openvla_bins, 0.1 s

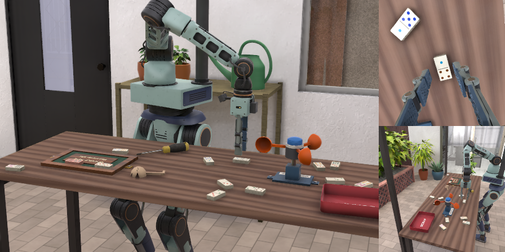R 181 74 1899, -1 97 25, 36 -23 91, 46. Base. Camera 590, 0 -97 -24

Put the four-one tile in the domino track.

128 129 128 128 128 128 85 128 128 128
